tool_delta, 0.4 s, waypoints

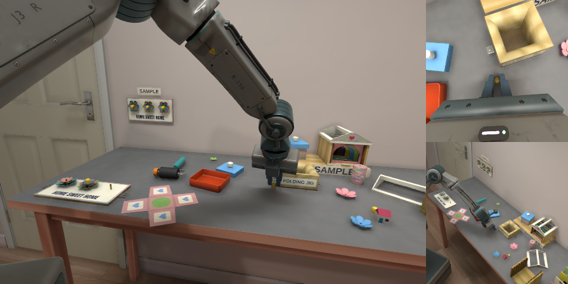R 182 262 551, 20 87 46, 92 0 -40, 12. Base. Camera 294, 1 26 96, 100 -2 0

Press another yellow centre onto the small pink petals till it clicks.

R514476453500500500488
